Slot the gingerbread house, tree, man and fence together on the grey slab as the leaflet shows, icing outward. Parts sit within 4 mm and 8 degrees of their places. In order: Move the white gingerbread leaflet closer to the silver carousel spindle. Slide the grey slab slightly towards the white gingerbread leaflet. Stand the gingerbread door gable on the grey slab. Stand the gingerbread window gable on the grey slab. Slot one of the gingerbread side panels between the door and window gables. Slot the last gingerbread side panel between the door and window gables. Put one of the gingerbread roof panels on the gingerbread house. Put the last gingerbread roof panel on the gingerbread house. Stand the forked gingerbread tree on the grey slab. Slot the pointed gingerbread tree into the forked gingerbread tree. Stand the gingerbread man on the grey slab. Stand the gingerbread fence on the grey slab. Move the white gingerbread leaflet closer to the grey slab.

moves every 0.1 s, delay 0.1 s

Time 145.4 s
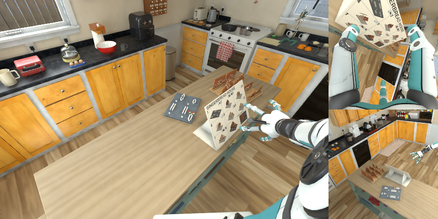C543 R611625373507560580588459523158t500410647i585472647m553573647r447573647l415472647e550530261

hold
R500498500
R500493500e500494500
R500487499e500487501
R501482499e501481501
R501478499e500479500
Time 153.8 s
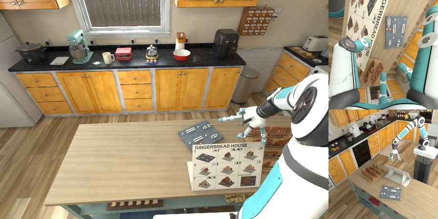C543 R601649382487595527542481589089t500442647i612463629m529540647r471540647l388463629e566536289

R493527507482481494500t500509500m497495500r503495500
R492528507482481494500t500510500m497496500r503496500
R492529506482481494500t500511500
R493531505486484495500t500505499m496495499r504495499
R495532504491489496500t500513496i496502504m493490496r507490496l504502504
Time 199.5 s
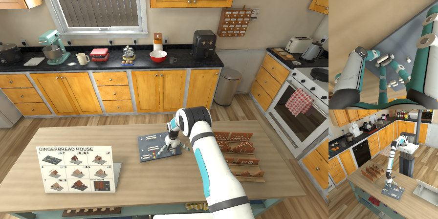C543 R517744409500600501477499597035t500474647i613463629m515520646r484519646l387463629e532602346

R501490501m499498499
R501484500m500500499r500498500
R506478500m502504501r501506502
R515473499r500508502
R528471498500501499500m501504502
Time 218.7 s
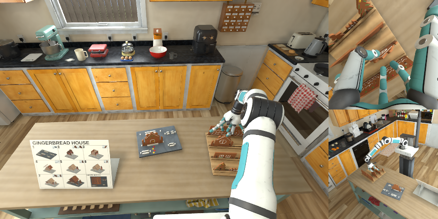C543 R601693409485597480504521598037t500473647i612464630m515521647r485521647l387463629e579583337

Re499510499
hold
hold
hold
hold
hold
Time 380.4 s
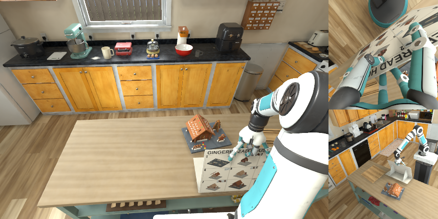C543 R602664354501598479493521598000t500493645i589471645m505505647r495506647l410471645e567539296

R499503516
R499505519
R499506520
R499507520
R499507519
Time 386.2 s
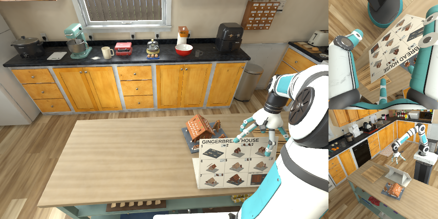C543 R607638355498598479507521598150t500417647i612463629m549567647r451567647l387463629e564535287

hold
Rm501501500
hold
hold
hold
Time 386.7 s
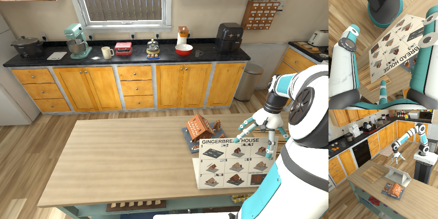C543 R607638355498598479507521598158t500410647i612463629m553573647r447573647l387463629e564535287

hold
hold
hold
hold
hold
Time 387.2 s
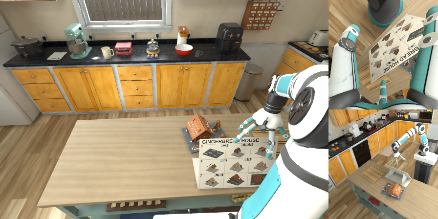C543 R607638355498598479507521598158t500410647i612463629m553573647r447573647l387463629e564535287

done
